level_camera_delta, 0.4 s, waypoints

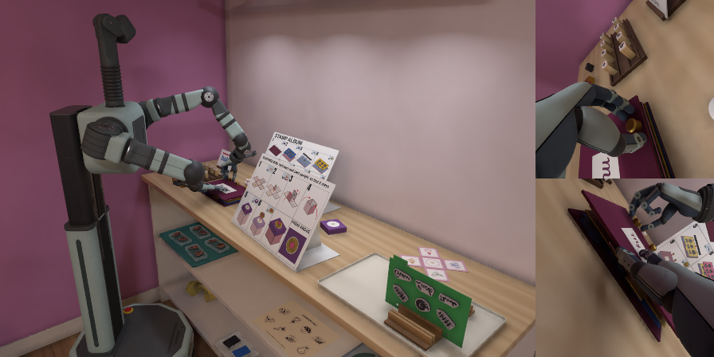R -260 688 1603, 14 98 14, 64 -20 74, 41, tips 58 74 73, 29 123 78, 5 132 82, -20 125 78. L -182 641 1783, 0 100 0, 82 0 -57, 29, tips 13 -19 104, 20 -60 106, 5 -60 105, -8 -34 56. Base. Camera 690, 0 34 94, 100 0 0

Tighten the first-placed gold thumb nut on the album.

R500505498498500502485t500500500i500500500m499490510r500500500 L500500500500500500489t500492501i499504501m498504501r500500500
